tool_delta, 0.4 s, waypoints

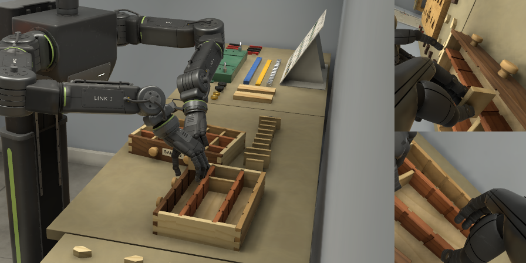R 5 605 1230, 1 100 1, 98 -1 -21, 39, tips 13 14 104, 18 65 106, 3 65 105, -10 65 103, -23 67 91. L 30 622 1351, 36 93 -12, 31 0 95, 3, tips 14 -29 105, 20 -45 106, 6 -45 105, -9 -36 47, -18 -35 43. Base. Camera 720, 2 38 93, 100 -4 0

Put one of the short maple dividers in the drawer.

R500500500500500500499t500500500i500500500m500499500r500500500 L505500507500497500497t503484495i498508496m499507497r500500500l500500500 B500500500
